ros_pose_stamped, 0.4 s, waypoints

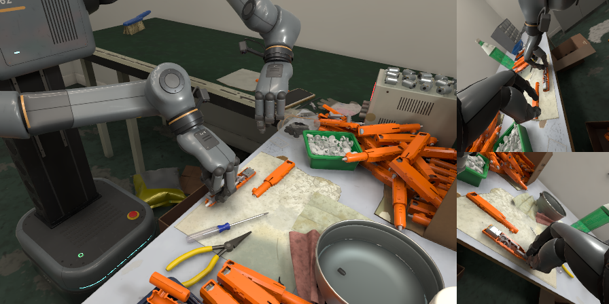R 683 -21 778, 4 -4 -100, 100 -6 4, 0, tips 17 37 123, 24 51 123, 6 56 125, -13 42 57. L 678 168 840, 13 -5 -99, -35 93 -10, 4, tips 17 -32 124, 25 -61 124, 6 -44 75, -13 -40 67. Camera 956 -388 1192, -46 67 -57, 82 58 2
right_pose: {position: {x: 0.6827, y: -0.0206, z: 0.7777}, orientation: {x: 0.727, y: 0.686, z: 0.002, w: 0.029}}
right_gripper: {position: 0.0000}
right_thumb: {thumb_x: 0.0167, thumb_y: 0.0375, thumb_z: 0.1231}
right_index: {index_x: 0.0238, index_y: 0.0508, index_z: 0.1234}
right_middle: {middle_x: 0.0056, middle_y: 0.0556, middle_z: 0.1253}
right_ring: {ring_x: -0.0135, ring_y: 0.0421, ring_z: 0.0572}
left_pose: {position: {x: 0.6779, y: 0.1681, z: 0.8402}, orientation: {x: -0.183, y: 0.981, z: -0.037, w: 0.061}}
left_gripper: {position: 0.0042}
left_thumb: {thumb_x: 0.0169, thumb_y: -0.0317, thumb_z: 0.1236}
left_index: {index_x: 0.0248, index_y: -0.0610, index_z: 0.1245}
left_middle: {middle_x: 0.0056, middle_y: -0.0437, middle_z: 0.0750}
left_ring: {ring_x: -0.0131, ring_y: -0.0403, ring_z: 0.0668}

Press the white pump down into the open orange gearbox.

right_pose: {position: {x: 0.6829, y: -0.0209, z: 0.7777}, orientation: {x: 0.727, y: 0.686, z: -0.003, w: 0.029}}
right_gripper: {position: 0.0079}
right_thumb: {thumb_x: 0.0167, thumb_y: 0.0315, thumb_z: 0.1231}
right_index: {index_x: 0.0248, index_y: 0.0619, index_z: 0.1244}
right_middle: {middle_x: 0.0056, middle_y: 0.0616, middle_z: 0.1243}
right_ring: {ring_x: -0.0135, ring_y: 0.0413, ring_z: 0.0620}
left_pose: {position: {x: 0.6777, y: 0.1674, z: 0.8406}, orientation: {x: -0.184, y: 0.980, z: -0.039, w: 0.058}}
left_gripper: {position: 0.0035}
left_thumb: {thumb_x: 0.0167, thumb_y: -0.0324, thumb_z: 0.1232}
left_index: {index_x: 0.0250, index_y: -0.0611, index_z: 0.1245}
left_middle: {middle_x: 0.0056, middle_y: -0.0437, middle_z: 0.0745}
left_ring: {ring_x: -0.0131, ring_y: -0.0403, ring_z: 0.0669}
